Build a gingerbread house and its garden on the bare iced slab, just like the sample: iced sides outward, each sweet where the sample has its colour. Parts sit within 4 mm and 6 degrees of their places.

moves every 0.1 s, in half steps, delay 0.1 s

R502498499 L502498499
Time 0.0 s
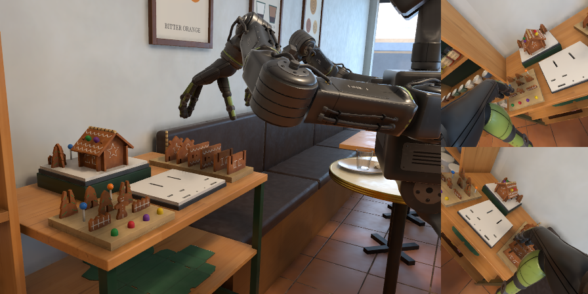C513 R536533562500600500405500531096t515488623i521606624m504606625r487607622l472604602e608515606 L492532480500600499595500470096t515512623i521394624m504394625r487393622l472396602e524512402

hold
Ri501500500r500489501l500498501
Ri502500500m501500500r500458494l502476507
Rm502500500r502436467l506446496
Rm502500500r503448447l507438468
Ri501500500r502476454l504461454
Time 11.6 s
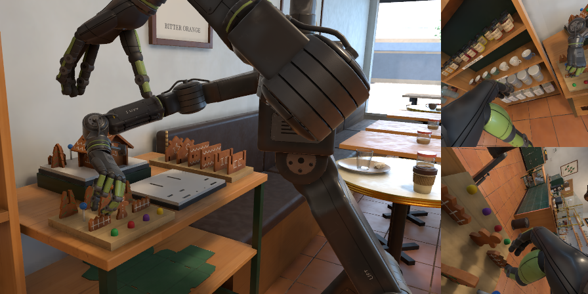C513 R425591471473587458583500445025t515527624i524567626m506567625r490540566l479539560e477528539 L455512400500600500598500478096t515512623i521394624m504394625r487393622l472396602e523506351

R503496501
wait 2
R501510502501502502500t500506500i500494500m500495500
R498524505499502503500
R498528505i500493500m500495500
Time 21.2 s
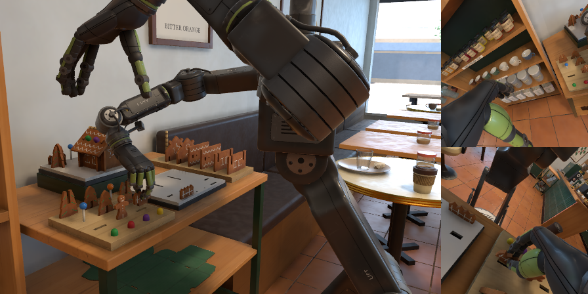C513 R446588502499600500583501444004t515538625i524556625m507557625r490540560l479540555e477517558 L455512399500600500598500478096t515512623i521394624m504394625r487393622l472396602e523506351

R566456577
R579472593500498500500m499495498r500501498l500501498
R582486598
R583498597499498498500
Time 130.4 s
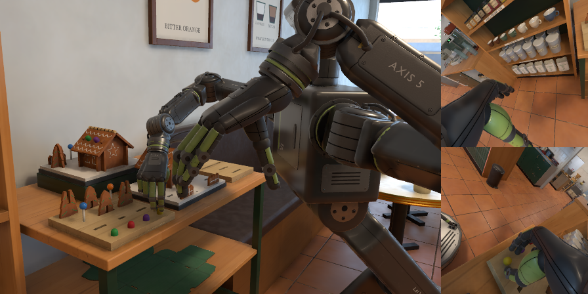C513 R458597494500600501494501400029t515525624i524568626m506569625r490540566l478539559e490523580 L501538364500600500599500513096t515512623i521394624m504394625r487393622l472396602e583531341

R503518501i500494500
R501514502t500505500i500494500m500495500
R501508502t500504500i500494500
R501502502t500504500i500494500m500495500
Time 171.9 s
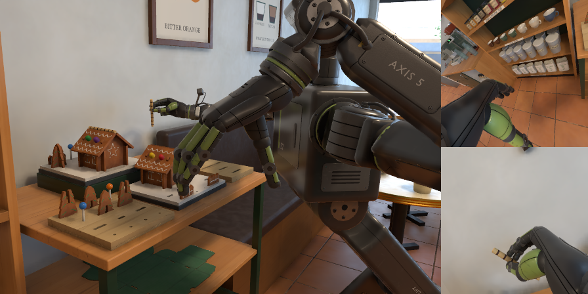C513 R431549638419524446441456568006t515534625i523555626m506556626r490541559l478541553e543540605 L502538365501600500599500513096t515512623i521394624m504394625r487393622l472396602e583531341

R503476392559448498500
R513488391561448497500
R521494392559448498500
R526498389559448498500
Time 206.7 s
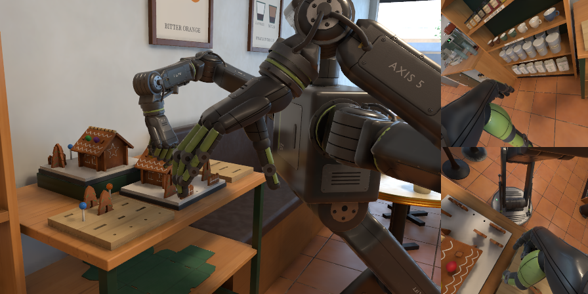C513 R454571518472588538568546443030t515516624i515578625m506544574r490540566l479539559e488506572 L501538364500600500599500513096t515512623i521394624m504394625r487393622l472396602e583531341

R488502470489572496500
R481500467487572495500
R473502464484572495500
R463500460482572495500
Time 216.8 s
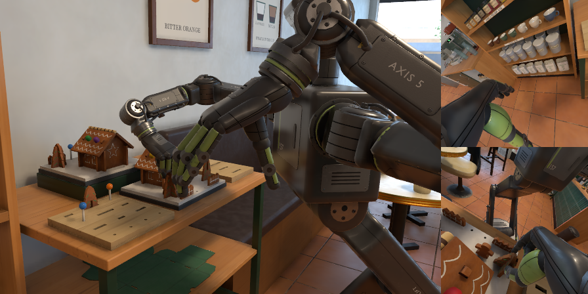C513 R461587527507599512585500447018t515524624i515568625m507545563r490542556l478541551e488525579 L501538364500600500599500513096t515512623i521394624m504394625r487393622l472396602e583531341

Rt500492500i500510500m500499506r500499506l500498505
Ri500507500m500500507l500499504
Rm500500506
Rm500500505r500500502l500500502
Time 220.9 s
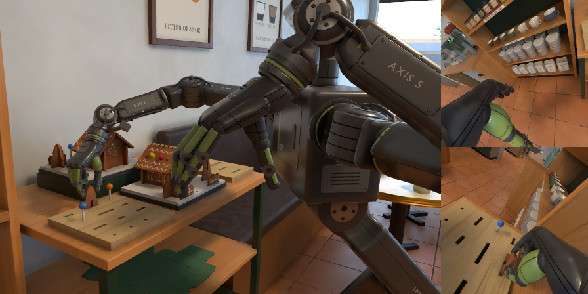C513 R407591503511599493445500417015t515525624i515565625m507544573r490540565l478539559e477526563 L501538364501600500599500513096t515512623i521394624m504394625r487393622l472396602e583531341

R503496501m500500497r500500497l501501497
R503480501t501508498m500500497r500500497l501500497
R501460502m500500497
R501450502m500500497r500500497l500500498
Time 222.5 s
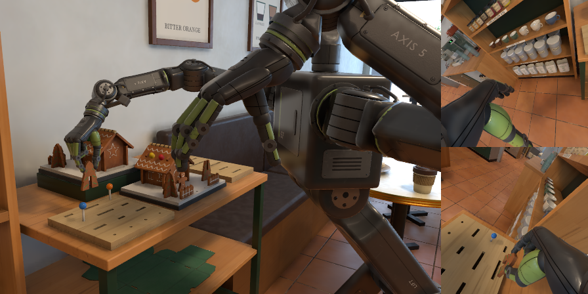C513 R408570503510599493444500417014t515526624i515565625m507545562r490542556l478542551e478509563 L501527364500600500599500513096t515512623i521394624m504394625r487393622l472396602e582521341

R501448502e500454500 L503448501e496456500
R501452502e500456500 L503452501e500454500
R503456501e500456500 L503454501e500454500
R504460503e500458500 L504458503e504456500
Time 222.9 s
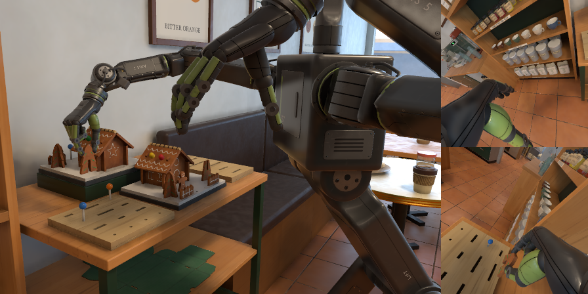C513 R408559503511599493445500417014t515526624i515565625m507545562r490543556l478542551e478499563 L501516364501600500599499513096t515512623i521394624m504394625r487393622l472396602e582511341

R502470504e500464500 L502470504e511458504
R501484502 L502484504
hold
L503498501
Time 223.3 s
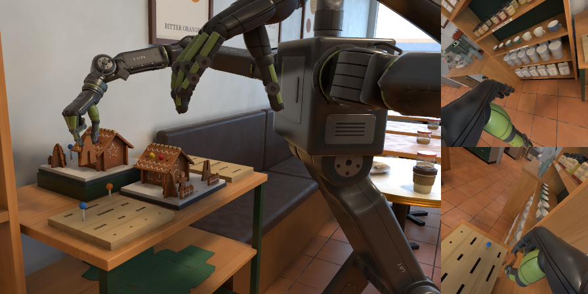C513 R407556503511599493445500417014t515526624i515565625m507545562r490543556l478542551e478495563 L501512364501600500599499513096t515512623i521394624m504394625r487393622l472396602e583505341

hold
hold
R504470505
R510440511498496501500
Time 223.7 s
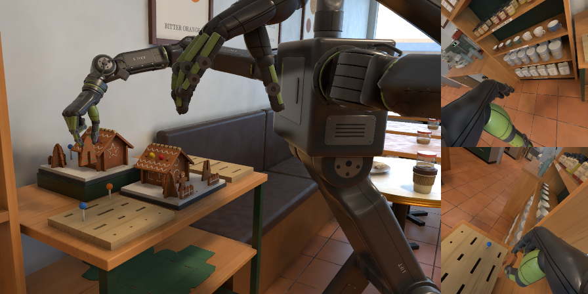C513 R408553503511599493445500417014t515526624i515565625m507545562r490543556l478542551e479493564 L501512364501600500599499513096t515512623i521394624m504394625r487393622l472396602e583506341

R533420522499484503500
R563418534500472500500
R589434545500462500500
R605458555500454500500
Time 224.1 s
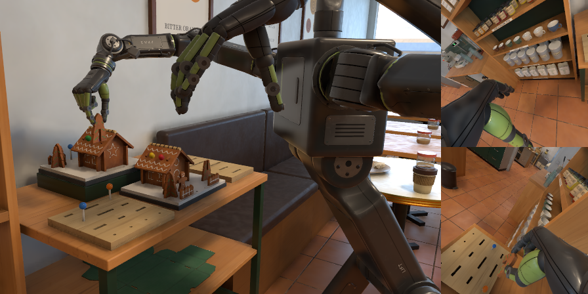C513 R420537510511599494461499408014t515526624i515565625m507545562r490543556l478542551e486488573 L501512364500600500599500513096t515512623i521394624m504394625r487393622l472396602e583506341

R611480563502448499500
R610494566501444497500
R609508567501440497500
R608514570499438498500e549516545
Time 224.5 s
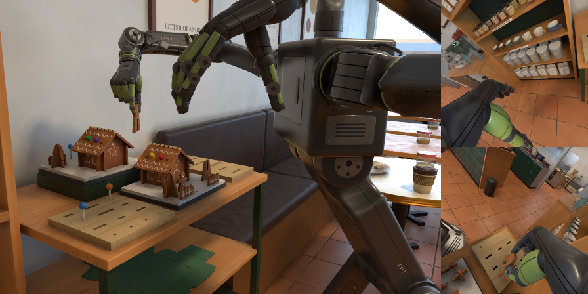C513 R444536524511599500502500400014t515526624i515565625m507545562r490543556l478542551e497491586 L501512364500600500599500513096t515512623i521394624m504394625r487393622l472396602e583505341

R607520572499438498500
R603526574502438499500
R600534578502438499500
R595538580501440497500
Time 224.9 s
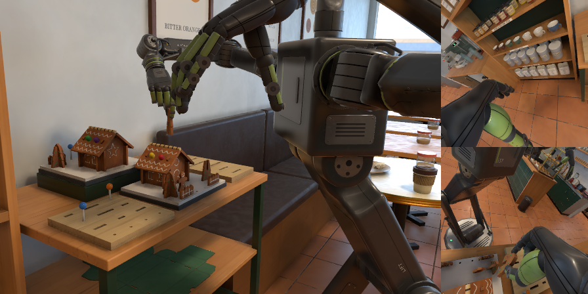C513 R466542540509599506546501411014t515526624i515565625m507545562r490543556l478542551e509496595 L501512364501600500599500513096t515512623i521394624m504394625r487393622l472396602e583505341

R590542583501444497500
R583548584501448497500
R573554585501456497500
R558558583502462499500
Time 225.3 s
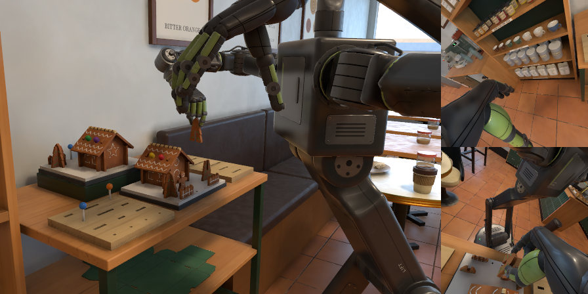C513 R484552558507599509576501435014t515526624i515565625m507545562r490543556l478542551e523503602 L501512364500600500599500513096t515512623i521394624m504394625r487393622l472396602e583505341

R538560573502472499500
R519556557502484499500
R506548535502492499500
R499538516
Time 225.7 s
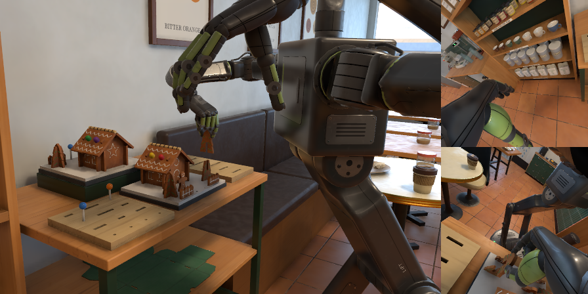C513 R489565571505599511585502447014t515526624i515565625m507545562r490543556l478542551e529506604 L502512364500600500599500513096t515512623i521394624m504394625r487393622l472396602e583505341

R497520504
R500504500
hold
hold
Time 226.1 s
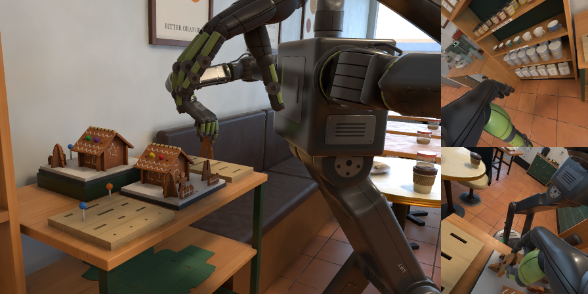C513 R489567571505599512585502447014t515526624i515565625m507545562r490543556l478542551e529506604 L501512364500600500599500513096t515512623i521394624m504394625r487393622l472396602e583505341

hold
hold
R499500498
hold
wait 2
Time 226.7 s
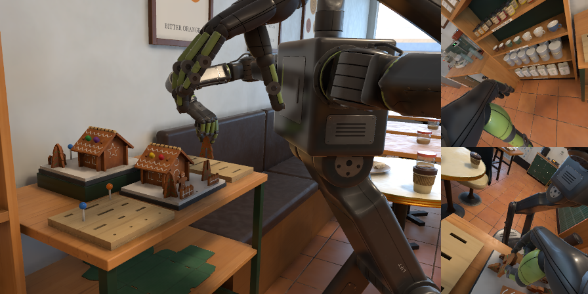C513 R489568571505599512585502447014t515526624i515565625m507545562r490543556l478542551e529506604 L501512364500600500599500513096t515512623i521394624m504394625r487393622l472396602e583505341

hold
R501502497499502498500
R501506497
R500508500
R500508500
R500508500
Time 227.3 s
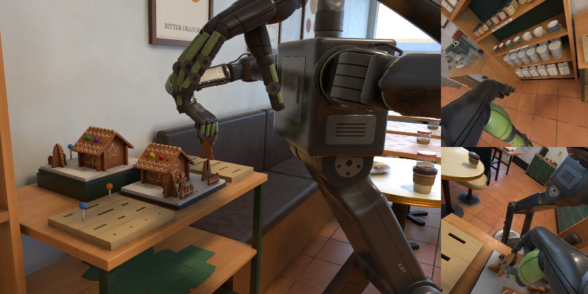C513 R489569571506599511584501446014t515526624i515565625m507545562r490543556l478542551e528506603 L501512364500600500599500513096t515512623i521394624m504394625r487393622l472396602e583505341

R500510500
R502510499498500501500
R502510499
R500510500
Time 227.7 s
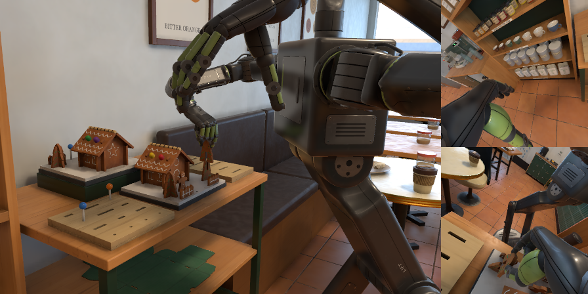C513 R489572571506599511584501446014t515526624i515565625m507545562r490543556l478542551e528507603 L501512364500600500599500513096t515512623i521394624m504394625r487393622l472396602e583505341

R500510500
R500510500
R500510500
R500510500
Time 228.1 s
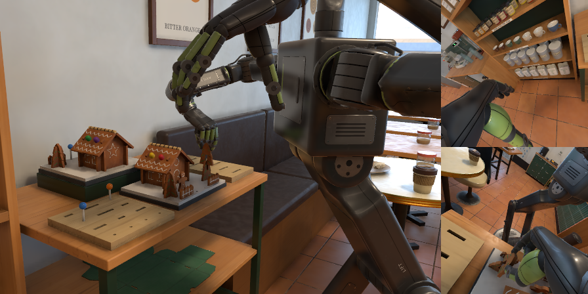C513 R489574571506599510584501446014t515526624i515565625m507545562r490543556l478542551e527507603 L501512364500600500599500513096t515512623i521394624m504394625r487393622l472396602e583505341

R502510499
R502508499
R500508500
R500510500
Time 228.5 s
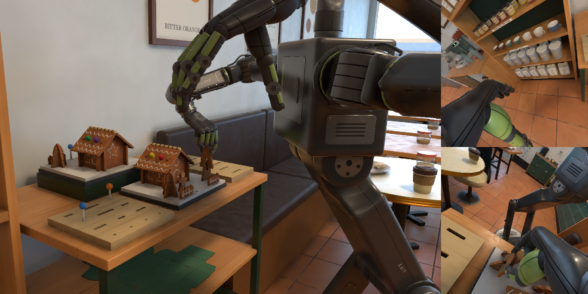C513 R489577571506599511584501446014t515526624i515565625m507545562r490543556l478542551e526507603 L501512364500600500599500513096t515512623i521394624m504394625r487393622l472396602e583505341

R500510500
R500510500
R500510500
R502510499
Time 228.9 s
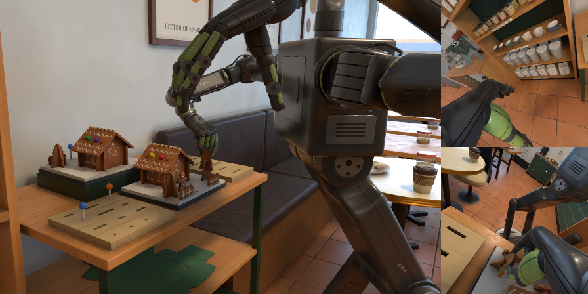C513 R489579571506599511584501446014t515526624i515565625m507545562r490543556l478542551e526507603 L501512364500600500599500513096t515512623i521394624m504394625r487393622l472396602e583505341

R501510497
R499510498
R500508500
R501508502
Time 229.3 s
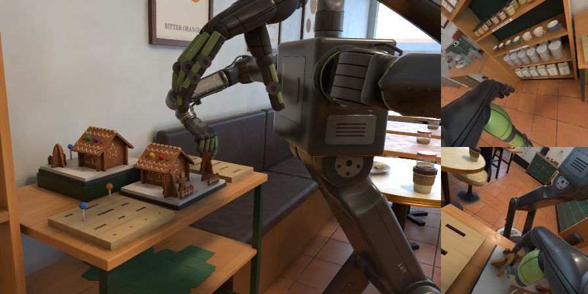C513 R489582570506599511584501446014t515526624i515565625m507545562r490543556l478542551e525507602 L501512364500600500599500513096t515512623i521394624m504394625r487393622l472396602e583505341

R500510500
R502510499
R502510499e494496501
R500510500e493496499
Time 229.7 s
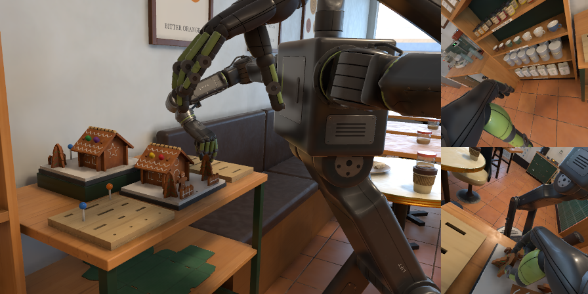C513 R489584571506599511584501446014t515526624i515565625m507545562r490543556l478542551e524507602 L501512364500600500599500513096t515512623i521394624m504394625r487393622l472396602e583505341

R500510500e493498499
R500510500
R500506500
R502502499
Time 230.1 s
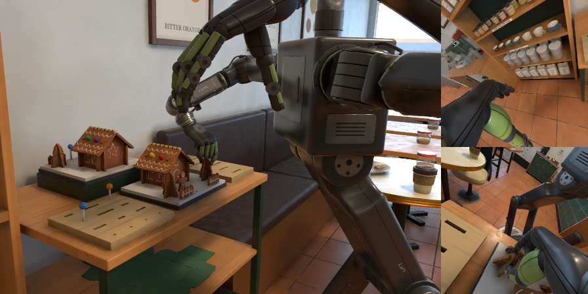C513 R489587571506599511584501446014t515526624i515565625m507545562r490543556l478542551e523507602 L501512364500600500599500513096t515512623i521394624m504394625r487393622l472396602e583505341

hold
hold
Rt501506499i501494499
Rt500502500i500498500
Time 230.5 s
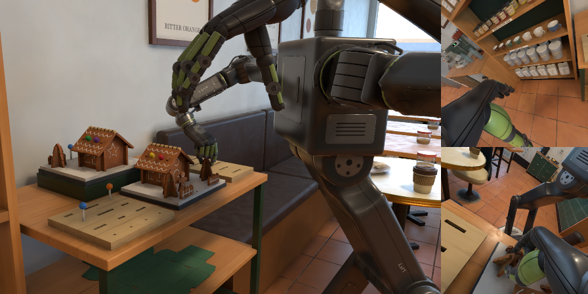C513 R489587570506599511584501446014t515526624i515565625m507545562r490543556l478542551e523507602 L501512364500600500599500513096t515512623i521394624m504394625r487393622l472396602e583505341

Rt500499500i500501500
Rt500497500i500503500
Rt500495500i500505500
Rt500494500i500507500m500499505r500500503l500498504
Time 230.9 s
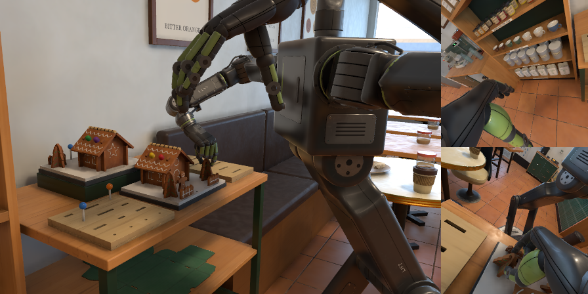C513 R489587570506599511584501446019t515523624i515568625m507545562r490543556l478542551e523507602 L501512364500600500599500513096t515512623i521394624m504394625r487393622l472396602e583505341

Rt500497500i500505500m500498507r500499504l500499503
Rm500499508r500498507l501498506
R500496500m499500507r500499504l500499503
R500482500r500500504l500500502
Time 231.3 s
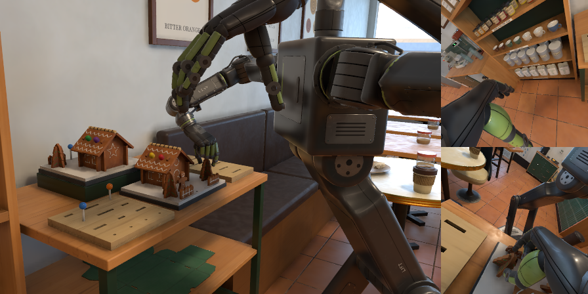C513 R489587570506599511584501446024t515520624i515573625m507544571r490541562l479539556e523507602 L501512364500600500599500513096t515512623i521394624m504394625r487393622l472396602e583505341

R499462498m500500503r500500502l500500502
R486440489500504500500m500500502r500500502
R468422476500510500500r500500502
R444416458498520501500r500500502l500500502
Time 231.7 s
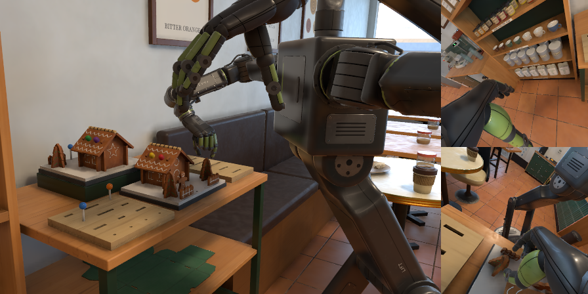C513 R485574568506599510582501443024t515520624i515574625m506544574r490541564l478539558e523506602 L502512364500600500599500513096t515512623i521394624m504394625r487393622l472396602e583505341

R423420442497528504500
R409432433497536504500r500499501l501500501e434468470
R402444428497542504500
R397458426498546505500
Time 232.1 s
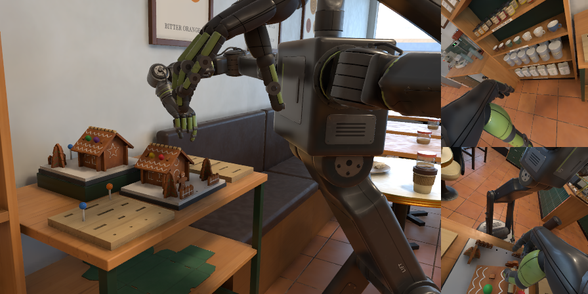C513 R466559553506600506564501424024t515520624i515574625m506544574r490540566l479539559e510500596 L501512364501600500599500513096t515512623i521394624m504394625r487393622l472396602e583505341

R395474422498548505500
R394494420496550506500
R394510420497550508500
R398528423497548508500
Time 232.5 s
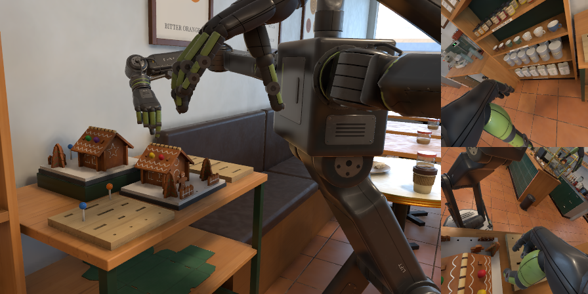C513 R442557536504600503532502405024t515520624i515574625m506544574r490540566l479539559e495497585 L501512364500600500599500513096t515512623i521394624m504394625r487393622l472396602e583505341

R402546428496546506500
R413568436496540506500e449522445
R426586445497534508500e455536449
R448592463499526507500e471544463
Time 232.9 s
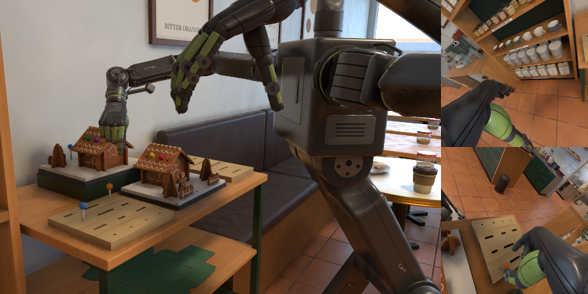C513 R422570521501600500502500400024t515520624i515574625m506544574r490540566l479539559e483503573 L501512364501600500599500513096t515512623i521394624m504394625r487393622l472396602e583505341

R472588478500518504500
R488570493
R498550501499502503500
R504526503
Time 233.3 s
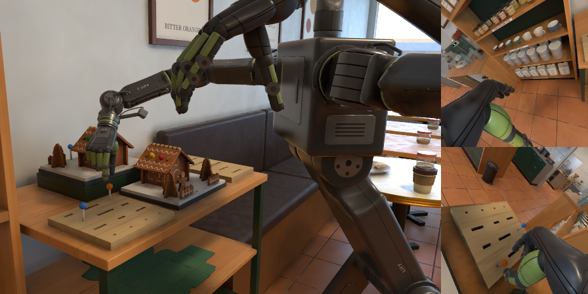C513 R417586518499600500494500400024t515520624i515574625m506544574r490540566l479539559e480511568 L501512364500600500599500513096t515512623i521394624m504394625r487393622l472396602e583505341

R504508503
hold
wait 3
R502498504
R503498505
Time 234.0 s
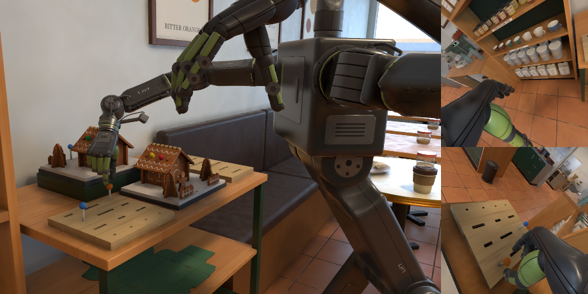C513 R418587518499600500494500400024t515520624i515574625m506544574r490540566l479539559e480511568 L501512364501600500599500513096t515512623i521394624m504394625r487393622l472396602e583505341

hold
R503498501
hold
R503500501t500504500i500495500
R503510501
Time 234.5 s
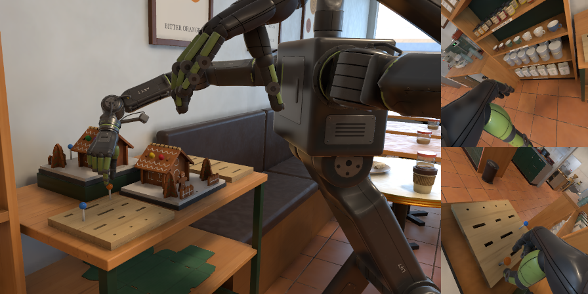C513 R418587519499600500494500400024t515520624i515574625m506544574r490540566l479539559e480511569 L501512364501600500599500513096t515512623i521394624m504394625r487393622l472396602e583505341

R503518501t500504500i500495500
R502520499t500503500i500495500
R500516500501502502500t500503500i500495500
Rt500503500i500495500
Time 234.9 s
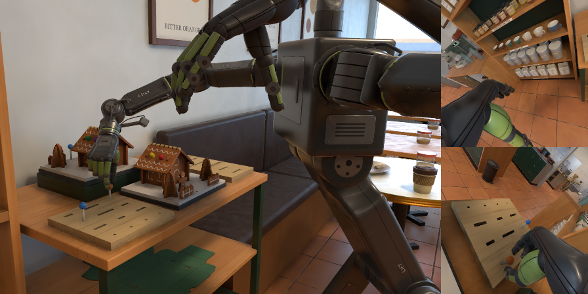C513 R418591518499600500494500400016t515525624i516567626m506544574r490540566l479539559e480514568 L501512364501600500599500513096t515512623i521394624m504394625r487393622l472396602e583505341

R503500501500500500500t500503500i500495500
Rt500503500i500495500
Rt499504500i500494500
Rt499498500i500494500
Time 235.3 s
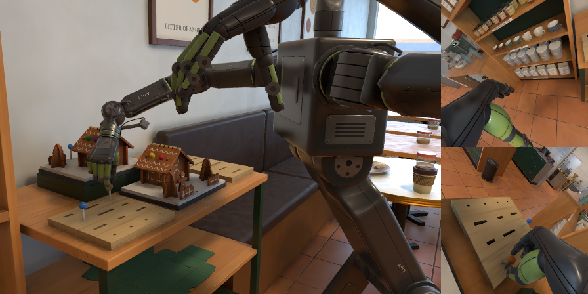C513 R418592518499600500493500400010t516528624i516561626m506544574r490540566l479539559e480514568 L501512364500600500599500513096t515512623i521394624m504394625r487393622l472396602e583505341

Ri501494500
Rt501504499i501496498
Rt502511498i501495498m500500497r500500497l500500498
hold
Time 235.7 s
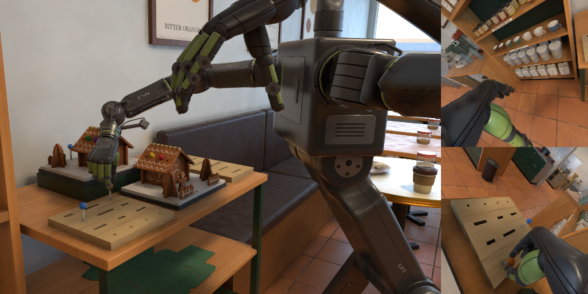C513 R418592518499600501493500400009t515527624i516557625m506544574r490540566l479539559e480514568 L501512364500600500599500513096t515512623i521394624m504394625r487393622l472396602e583505341

Rt501510498i501494498m500500497r500500497l500500497
R503496501t500508498i501492497m500500497r500500497
R503486501m500500497r500500497l501501498
R501474502m500500497r500500497l501501498
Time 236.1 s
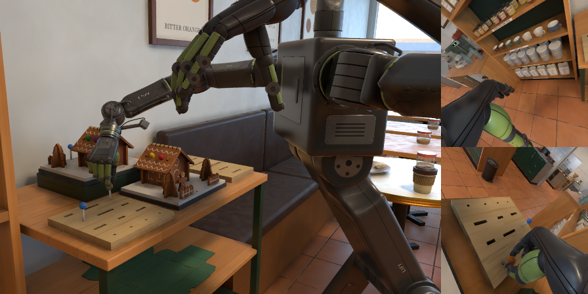C513 R418591518499600501493500400007t515530624i516558625m506544570r490540562l479539556e480513568 L501512364501600500599500513096t515512623i521394624m504394625r487393622l472396602e583505341

R503464501
R504458503i501493498m500500497r500500497l500500498
R504460503
R503466501t501508498m500500497r500501498l500500498
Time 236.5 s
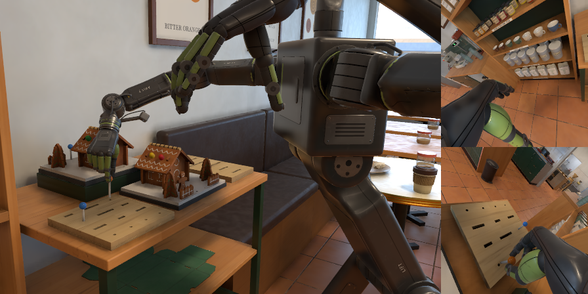C513 R418583519498600500493500400007t515529624i516558625m506544567r491540559l479540554e481509570 L501512364501600500599500513096t515512623i521394624m504394625r487393622l472396602e583505341

R501482502
R501494502m500501497r499501499l500501499
hold
hold
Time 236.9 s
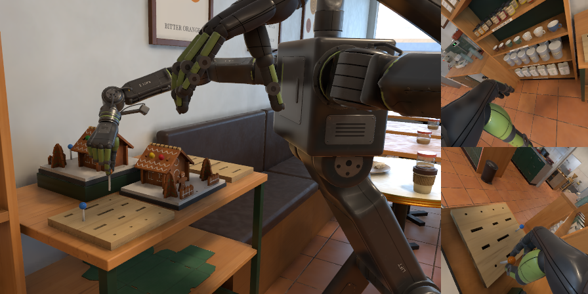C513 R418580518498600500493500400007t515530624i516558625m506545564r490541557l479541552e481508570 L501512364501600500599500513096t515512623i521394624m504394625r487393622l472396602e583505341

R513474505500498500500r500502499
R529450510502496499500
R558438518503490501500
R587440527503484501500
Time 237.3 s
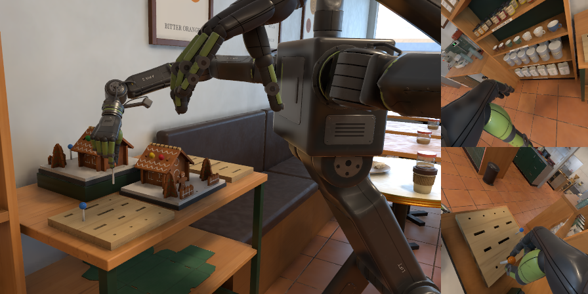C513 R424572520498600501497501400007t515530624i516558625m506545563r490543557l478541552e486502576 L501512364501600500599499513096t515512623i521394624m504394625r487393622l472396602e583505341

R603450534503478501500
R614462538504472500500
R617476538504470500500e569490555
R619490538506468499500e571496550
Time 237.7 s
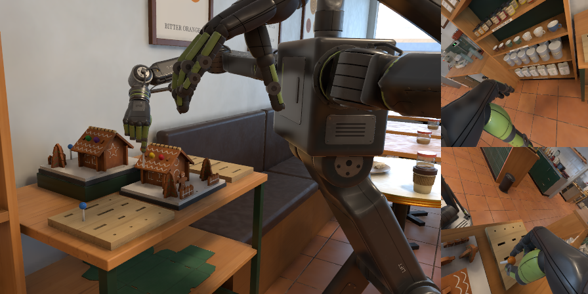C513 R448563528496600504516504401007t515530624i516558625m506545563r490543557l478541552e501498591 L501512364500600500599500513096t515512623i521394624m504394625r487393622l472396602e583505341

R619506538506468499500e575512548
R616520537504470500500e574524542
R605540533504474500500e564526531
R590560529504478498500e553524523
